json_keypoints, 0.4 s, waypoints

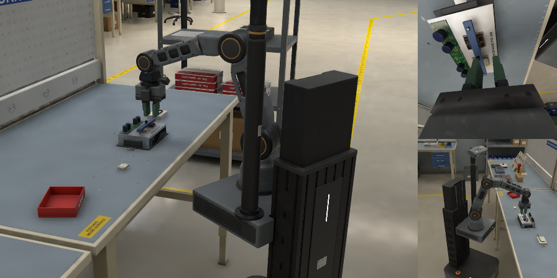R 454 164 111, 0 -1 -100, -85 -53 1, 23. Base. Camera -1056 1195 700, 71 -61 -35, -65 -76 1
{"arm": {"points": [454.3, 164.8, 231.1, 472.0, 175.0, 110.9, 435.5, 152.3, 111.3]}, "base": [0.0, 0.0, 0.000]}

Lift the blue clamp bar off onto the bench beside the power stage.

{"arm": {"points": [471.5, 176.4, 207.8, 489.8, 186.7, 87.7, 453.2, 164.0, 87.9]}}
